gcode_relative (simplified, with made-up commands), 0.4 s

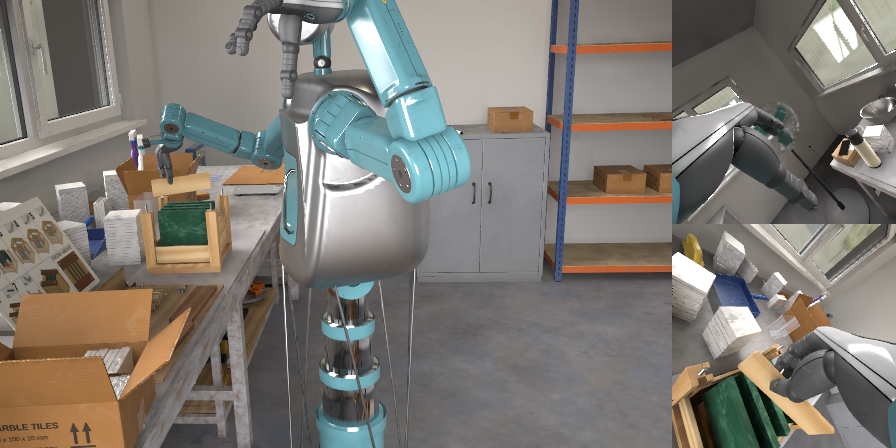R 410 -588 274, -5 -9 -99, 29 -95 7, 4, tips 15 36 124, 24 56 125, 6 54 125. L 215 564 631, 40 32 -86, -57 -64 -51, 96, tips 15 12 123, 21 -106 124, 4 -106 125. Base. Camera 296 1397 666, -19 -94 -27, -98 20 -3

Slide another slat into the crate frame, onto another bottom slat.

T1 G91 G1 X-17.1 Y-87.7 Z-2.0 A-1.0 B0.3 C-22.2 S0.0
